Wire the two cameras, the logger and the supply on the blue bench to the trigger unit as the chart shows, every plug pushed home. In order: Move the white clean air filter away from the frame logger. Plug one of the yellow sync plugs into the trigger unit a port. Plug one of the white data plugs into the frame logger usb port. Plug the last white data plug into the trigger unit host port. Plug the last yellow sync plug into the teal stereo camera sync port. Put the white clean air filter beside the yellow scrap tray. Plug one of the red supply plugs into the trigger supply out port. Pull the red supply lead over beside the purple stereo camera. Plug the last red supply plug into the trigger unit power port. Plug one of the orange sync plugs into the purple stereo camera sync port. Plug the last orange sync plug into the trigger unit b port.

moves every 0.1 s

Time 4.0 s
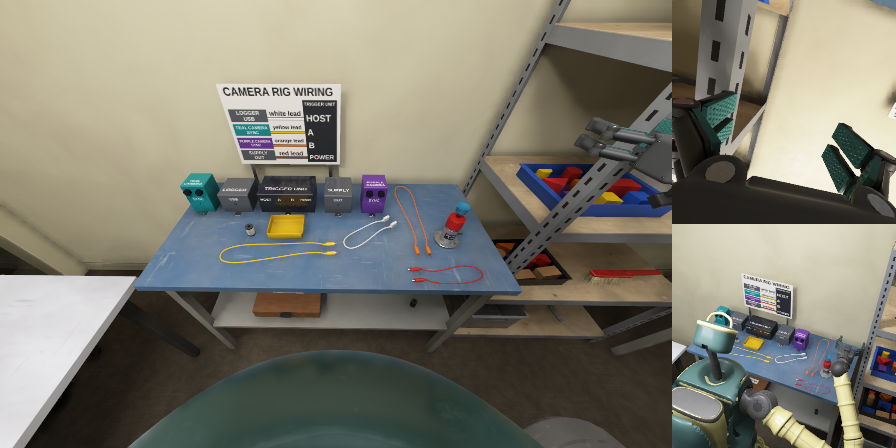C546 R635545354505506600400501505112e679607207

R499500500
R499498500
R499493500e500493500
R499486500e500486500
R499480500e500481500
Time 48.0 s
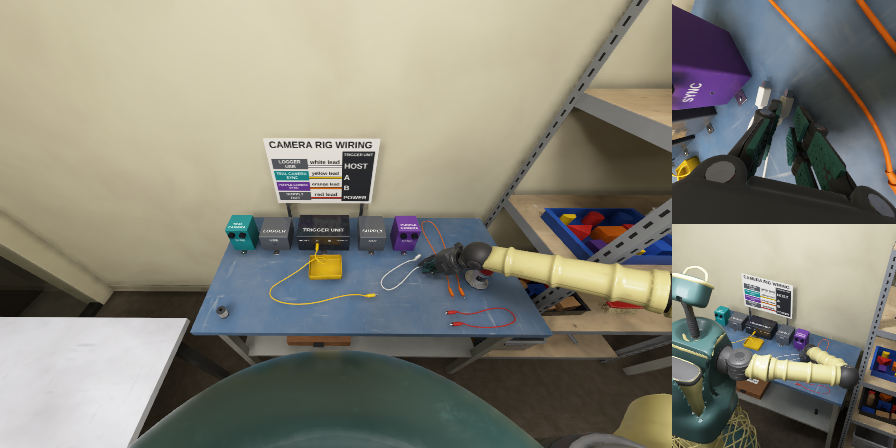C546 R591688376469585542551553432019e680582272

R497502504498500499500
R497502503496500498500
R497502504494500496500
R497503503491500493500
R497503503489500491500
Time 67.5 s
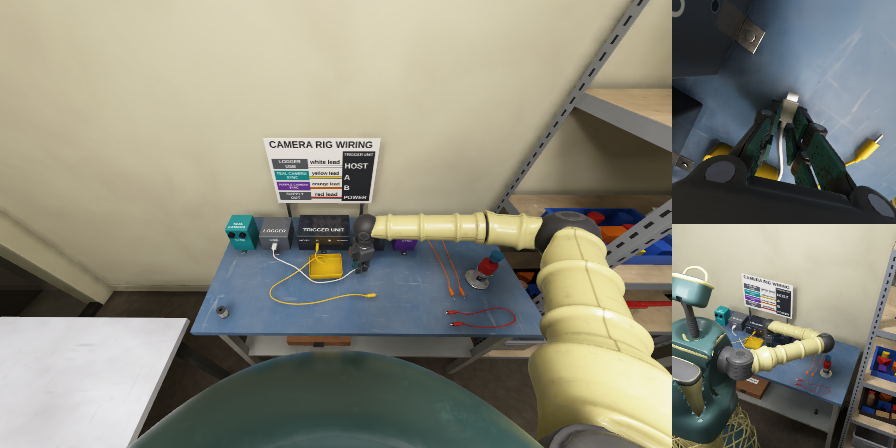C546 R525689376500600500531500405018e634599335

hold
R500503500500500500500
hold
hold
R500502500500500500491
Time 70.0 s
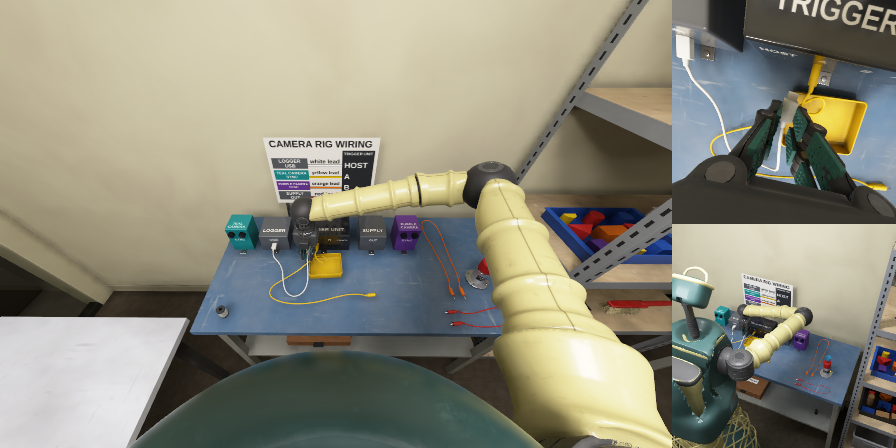C546 R472672380496600505600504493017e592580359

R485524519491491494500e468514507
R495518513497496498500e486513502
R500510505e497508500
hold
hold
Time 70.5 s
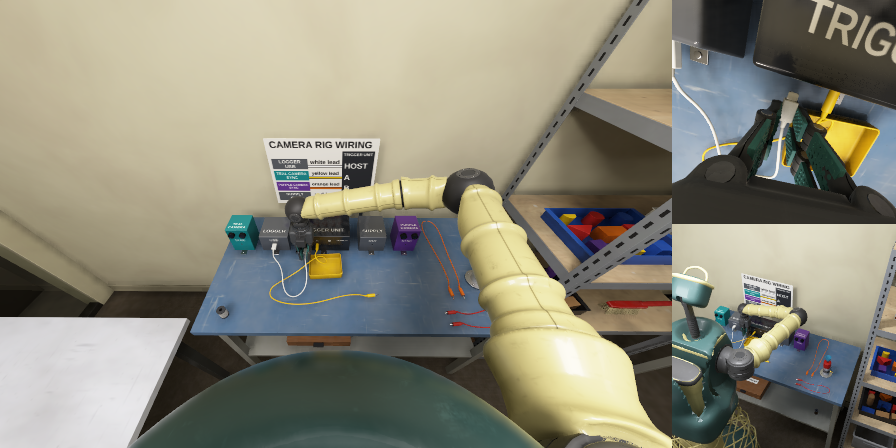C546 R470679385500600500600500499017e582586361

hold
R500500501
R498500503
R496499504
R496499504
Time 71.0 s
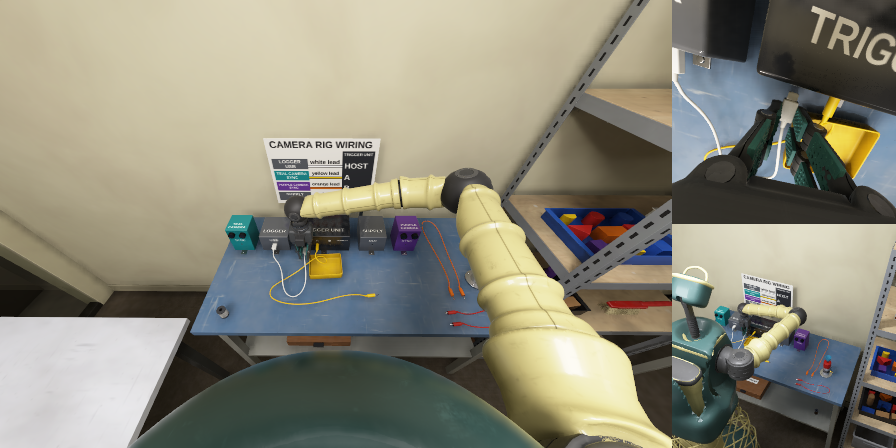C546 R469679386500600500600500499017e582586361

R496500503
R497500504
R499500505
R500500506
R500500506
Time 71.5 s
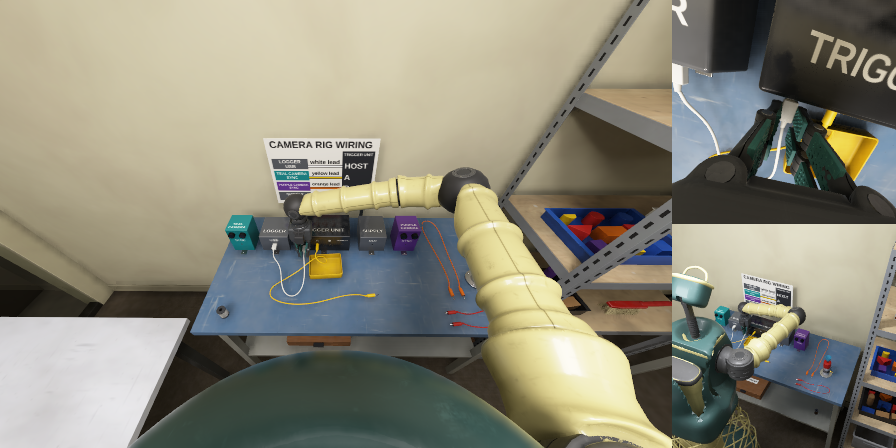C546 R468679389500600500600500499017e580586361

R500499505
R500499505501500500500
R500499506
R500499508e499503500
R500499509
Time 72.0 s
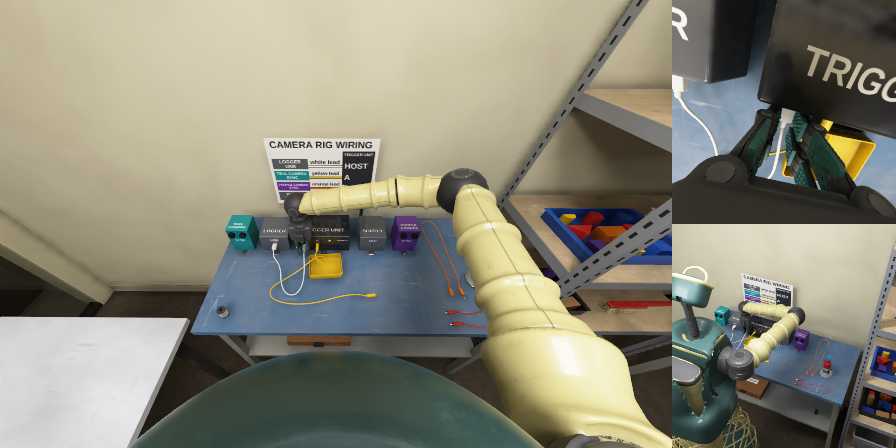C546 R468679391500600499600500499017e579587362

R500499509
R500499507
hold
hold
R500499503
R500499499
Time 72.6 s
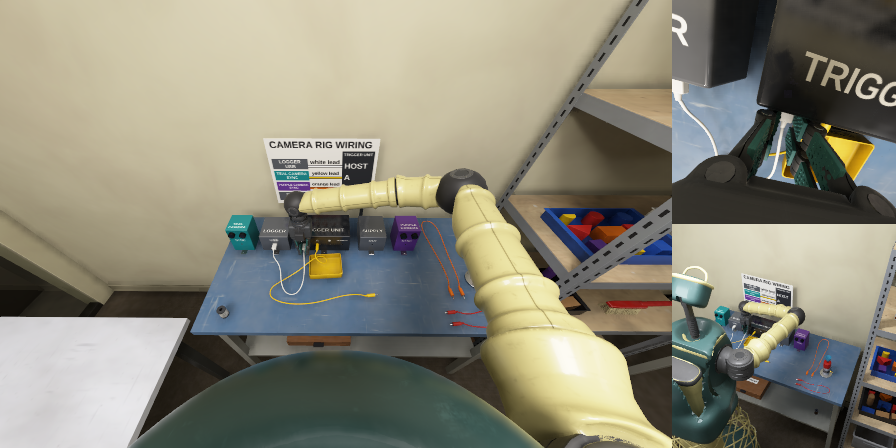C546 R468679392500600499600500499017e579587362

R500499498
hold
hold
R500499499
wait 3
R500499499500500500523
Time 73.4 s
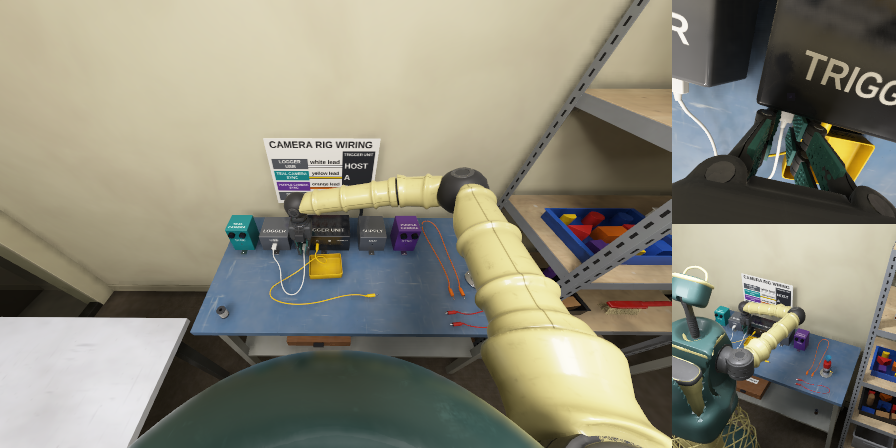C546 R468680391500600500600500499017e579586361

hold
hold
hold
R502496496
R506486486
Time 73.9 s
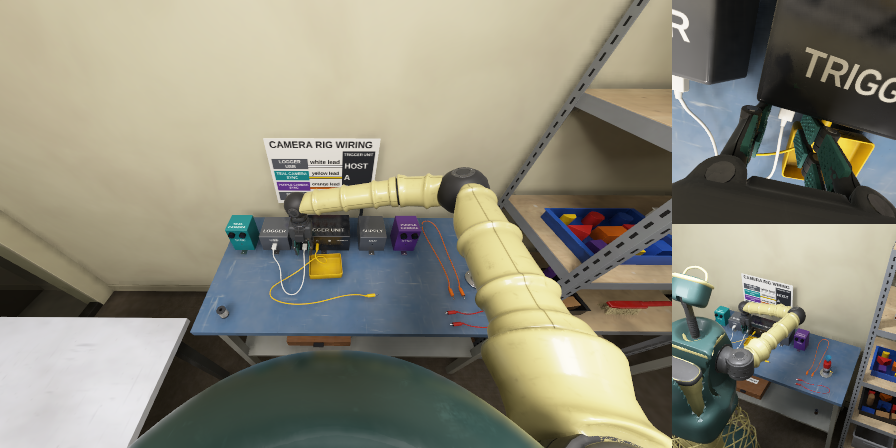C546 R468679390500600500600500499040e580586361

R513479477503504501500e523487496
R525479471510511505500e545485490
R534484470515518510500e558490484
R534489474516523513500e557499481
R531493478515526515500e553509479
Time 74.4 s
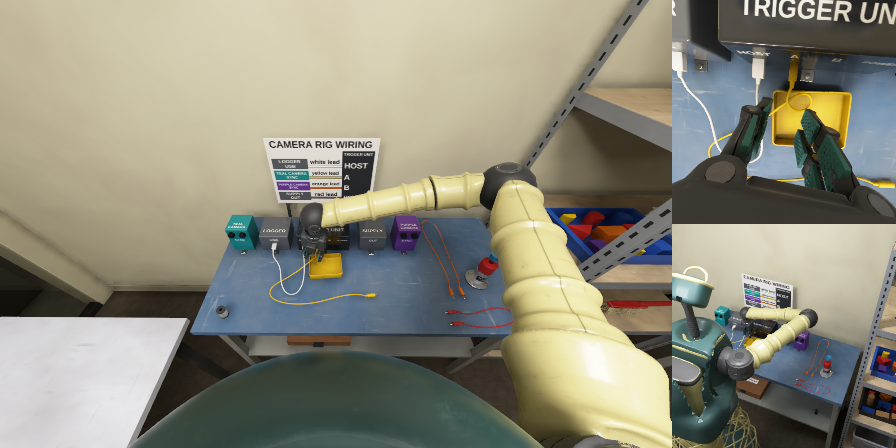C546 R481670377490597521596516476040e603580355

R529495479513526516500e552519476
R531497477510527516500e550528473
R535498475504529514500
R537502474496530511500
R536503475488529506500
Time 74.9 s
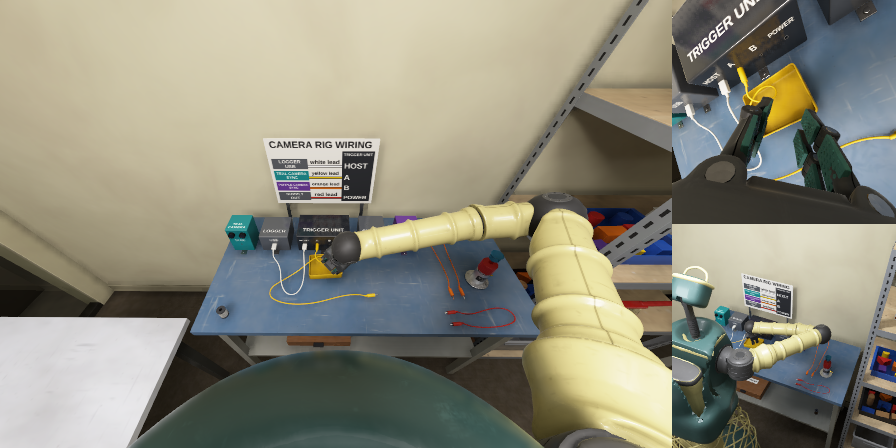C546 R499668364482589541564542436040e627592341

R534505476482528502500
R532506477479527499500e516506487
R533508476478527497500e514505488
R535511475477526495500e515506487
R532514477480521495500
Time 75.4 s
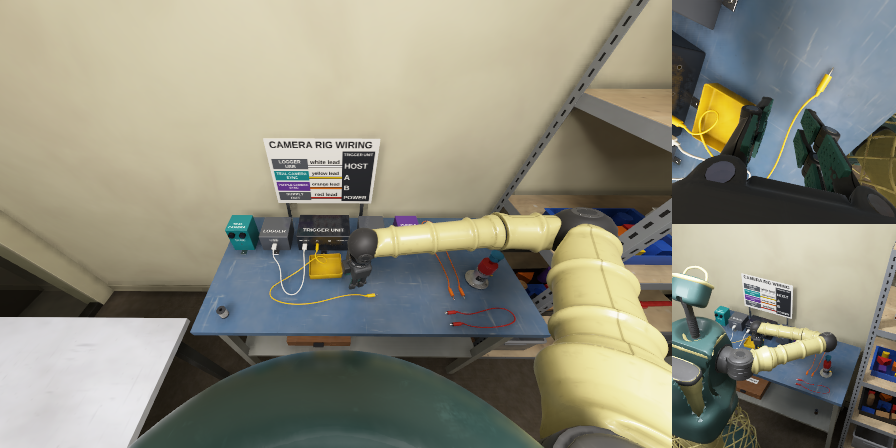C546 R518671351497599512522512403040e638595333

R524519483487513496500
R515519489494506498500
R506512495
R501503499
hold
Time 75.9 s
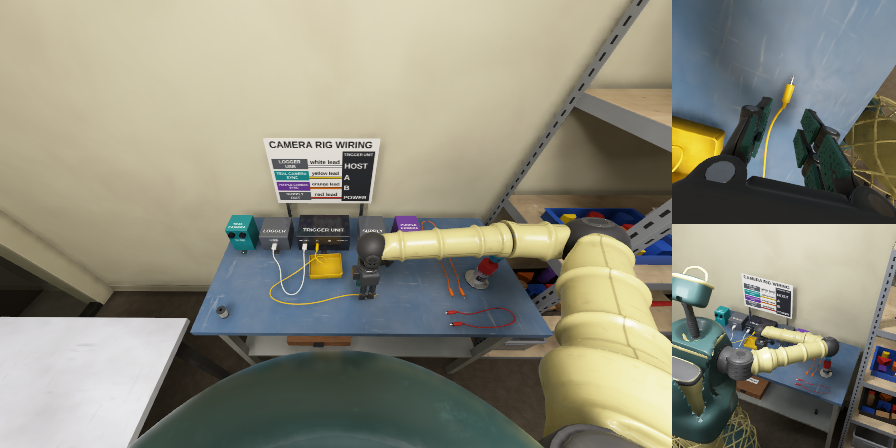C546 R526678345501600500509500400040e642597329

hold
R501512501500499499486e498508500
R502524501500498499500e497514499
R501525501
R500518500
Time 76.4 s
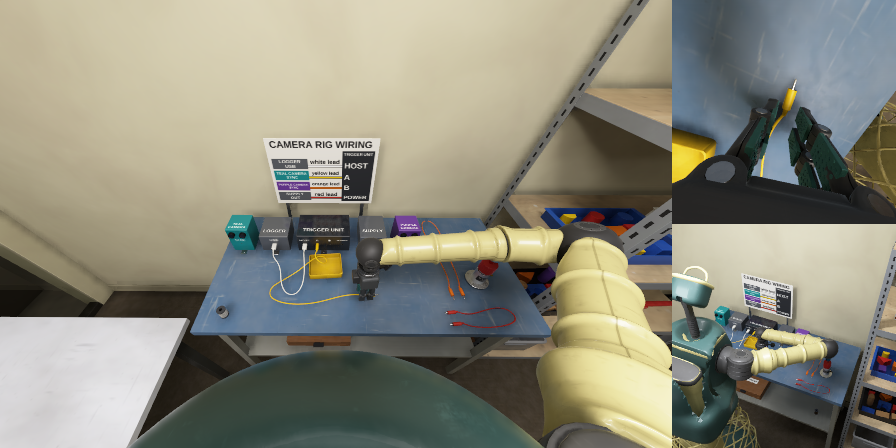C546 R526686346502600500511500401026e641601328

R500513499
R500509500
R500505500
hold
hold
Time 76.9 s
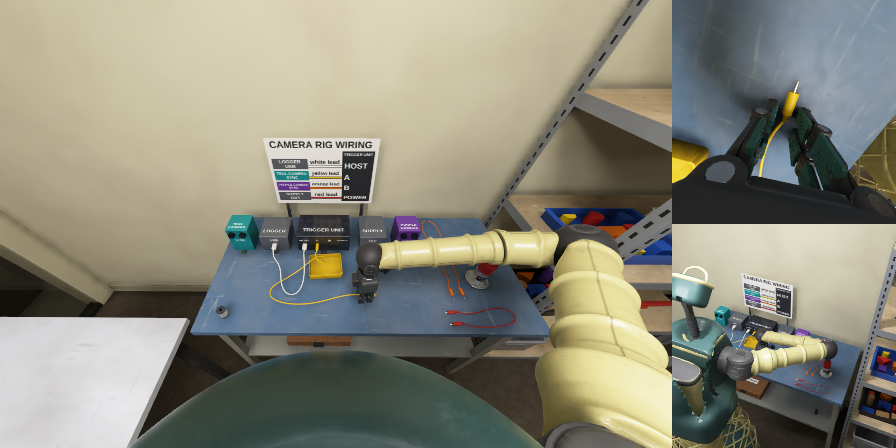C546 R526690346501600500511500401026e641603329

R499501500500500500490
R499501500500500500490
R500501500500500500477
hold
hold
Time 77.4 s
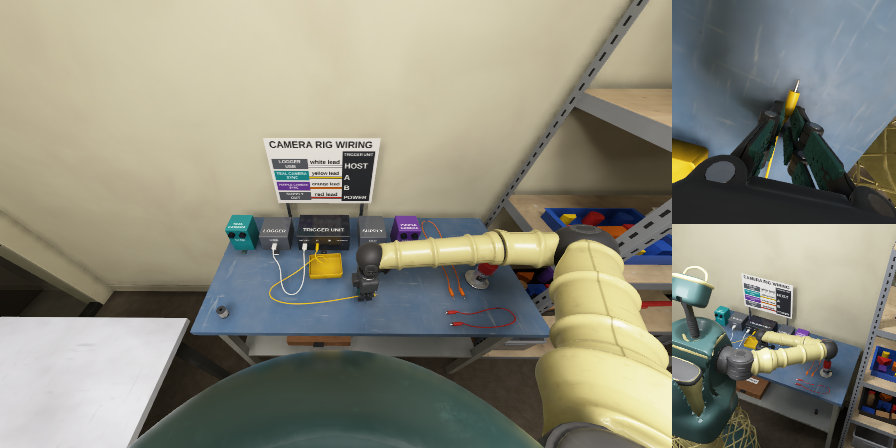C546 R526690346501600500511500401011e641603328

hold
R499492500
R497478500e500491502
R489464501503499501500e497488505
R477456502507496502500e490485512
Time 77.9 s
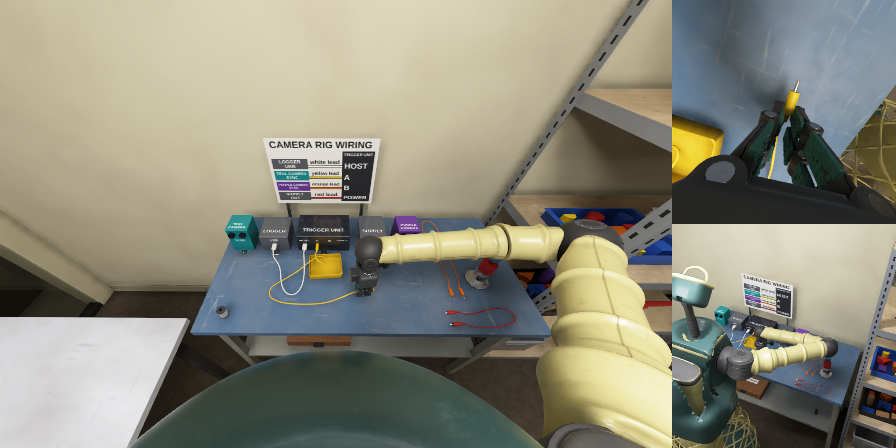C546 R523679346500600504513504401011e641600329

R463460503513492504500e482493517
R452471504519489507500e477511516
R446483504523486509500e473520516
R445490504524483510500e471518516
R444494504519481507500e466511520
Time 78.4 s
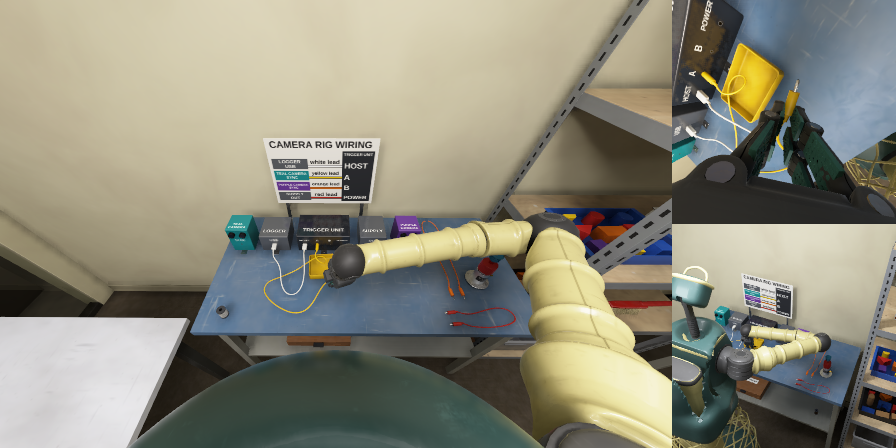C546 R497667348482591537533541415011e628603339

R441495503511480502500e456504526
R439496503506480499500e449497529
R438496504504480497500e446492529
R440496506505480497500e446490525
R440496507505479497500e446488522
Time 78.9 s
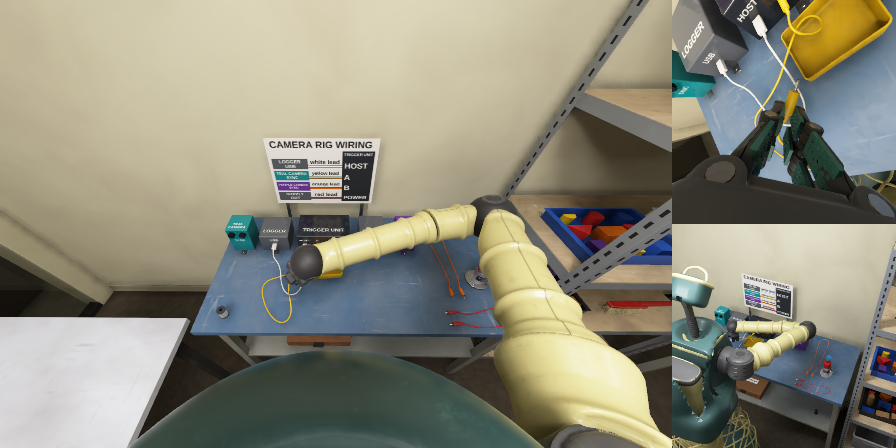C546 R464665351471588538563547438011e600601354

R440497510505480496500e447488519
R441498512506481496500e446488516
R441498515507480496500e448487513
R443499517507480496500
R444500520505481494500
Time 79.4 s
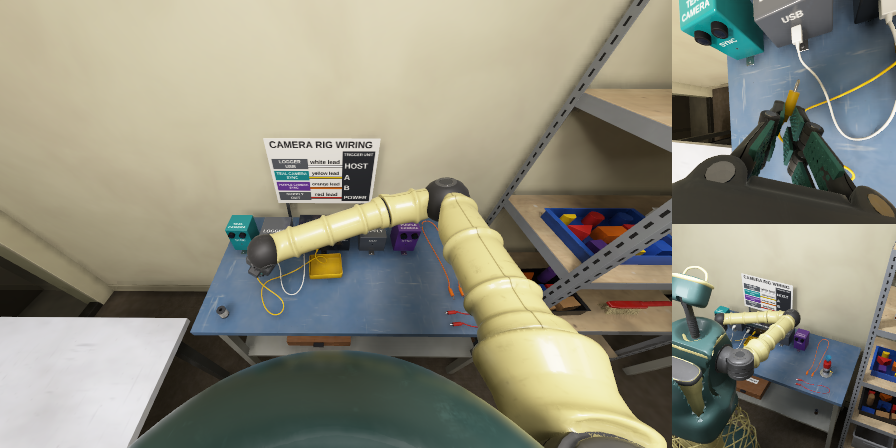C546 R432664359466587536584545471011e571594362

R444502522502481490500e442481506
R448505524497482485500e436483502
R453508527491484481500e431484498
R461512529487487479500e430494493
R473522531486490480500e438510489
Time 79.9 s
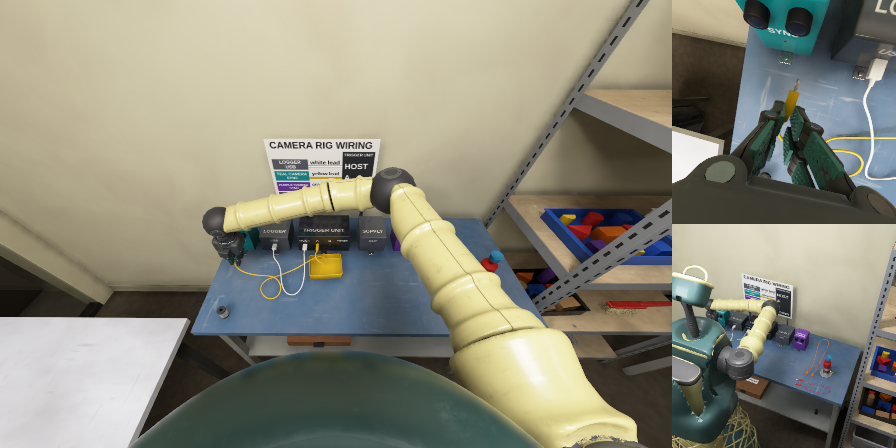C546 R408669373488598514599513494011e536586362

R484530531487493483500
R493529525492496490500
R498523517498498496500
R501513509
R501504502501500500500
